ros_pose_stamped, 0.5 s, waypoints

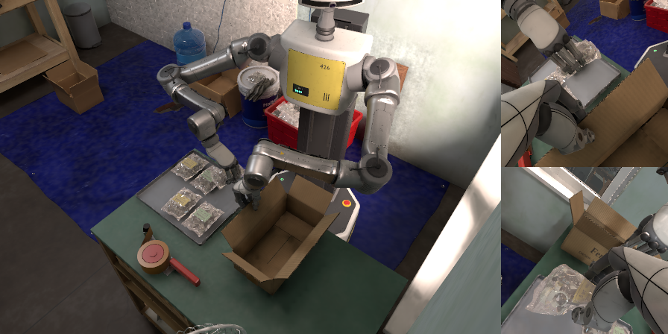R 498 -169 895, 0 0 -100, 28 96 0, 28, tips 15 28 134, 24 72 135, 7 73 135, -11 69 132. L 608 -10 925, 10 26 -96, 33 90 28, 0, tips 17 -43 134, 25 -58 136, 6 -56 135, -11 -56 131. Base. Camera 1318 389 2003, -59 -33 -73, -47 88 -3
right_pose: {position: {x: 0.4985, y: -0.1692, z: 0.8946}, orientation: {x: -0.142, y: -0.990, z: 0.000, w: 0.001}}
right_gripper: {position: 0.0280}
right_thumb: {thumb_x: 0.0149, thumb_y: 0.0283, thumb_z: 0.1345}
right_index: {index_x: 0.0243, index_y: 0.0720, index_z: 0.1351}
right_middle: {middle_x: 0.0065, middle_y: 0.0729, middle_z: 0.1351}
right_ring: {ring_x: -0.0109, ring_y: 0.0690, ring_z: 0.1321}
left_pose: {position: {x: 0.6081, y: -0.0098, z: 0.9251}, orientation: {x: 0.173, y: 0.975, z: 0.139, w: 0.026}}
left_gripper: {position: 0.0000}
left_thumb: {thumb_x: 0.0174, thumb_y: -0.0434, thumb_z: 0.1337}
left_index: {index_x: 0.0252, index_y: -0.0578, index_z: 0.1357}
left_middle: {middle_x: 0.0061, middle_y: -0.0564, middle_z: 0.1347}
left_ring: {ring_x: -0.0115, ring_y: -0.0557, ring_z: 0.1311}
base: {forward: 0.0000, left: 0.0000, turn_left: 0.000}

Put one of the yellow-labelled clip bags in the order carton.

right_pose: {position: {x: 0.4986, y: -0.1691, z: 0.8949}, orientation: {x: -0.142, y: -0.990, z: 0.000, w: 0.001}}
right_gripper: {position: 0.0257}
right_thumb: {thumb_x: 0.0143, thumb_y: 0.0304, thumb_z: 0.1340}
right_index: {index_x: 0.0249, index_y: 0.0708, index_z: 0.1346}
right_middle: {middle_x: 0.0066, middle_y: 0.0729, middle_z: 0.1349}
right_ring: {ring_x: -0.0109, ring_y: 0.0674, ring_z: 0.1317}
left_pose: {position: {x: 0.6048, y: -0.0106, z: 0.9244}, orientation: {x: 0.190, y: 0.972, z: 0.137, w: 0.026}}
left_thumb: {thumb_x: 0.0194, thumb_y: -0.0795, thumb_z: 0.1147}
left_index: {index_x: 0.0197, index_y: -0.0336, index_z: 0.1235}
left_middle: {middle_x: 0.0056, middle_y: -0.0461, middle_z: 0.1290}
left_ring: {ring_x: -0.0107, ring_y: -0.0519, ring_z: 0.1300}
